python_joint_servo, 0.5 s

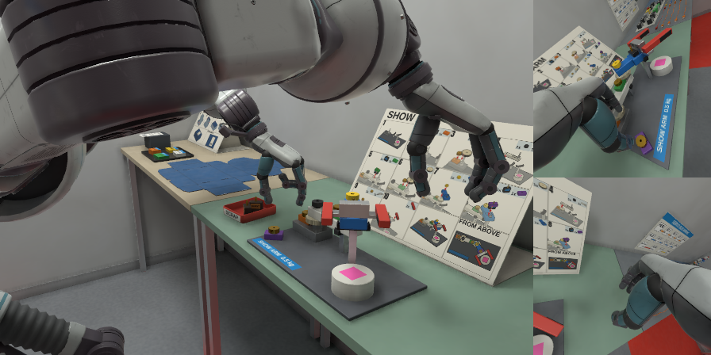R joints -18 118 62 108 72 -78 70, 772 -386 255, -2 -4 -100, 91 -41 0, 54, tips 21 21 153, 30 95 155, 5 95 155. L joints 145 47 -112 131 59 -54 65, 630 33 112, 3 -2 -100, -84 54 -3, 38, tips 21 -18 153, 22 -98 155, 8 -55 93. Torso joints 283. Base. Camera 332 -915 458, 25 93 -28, 96 -26 -2
right.servo_j([-0.307, 2.059, 1.085, 1.890, 1.249, -1.360, 1.216])
right.gripper.move(0.054)
right.move_thumb(0.021, 0.021, 0.153)
right.move_index(0.030, 0.095, 0.155)
right.move_middle(0.005, 0.095, 0.155)
left.servo_j([2.529, 0.813, -1.947, 2.282, 1.034, -0.937, 1.129])
left.gripper.move(0.038)
left.move_thumb(0.021, -0.018, 0.153)
left.move_index(0.022, -0.098, 0.155)
left.move_middle(0.008, -0.055, 0.093)
torso.move(0.283)
base.move(0.000, 0.000, 0.000)

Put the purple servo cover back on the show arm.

right.servo_j([-0.302, 2.059, 1.086, 1.889, 1.252, -1.363, 1.213])
right.move_middle(0.006, 0.095, 0.155)
left.servo_j([2.443, 0.834, -1.993, 2.345, 0.834, -1.030, 1.334])
left.gripper.move(0.039)
left.move_index(0.022, -0.099, 0.155)
torso.move(0.281)
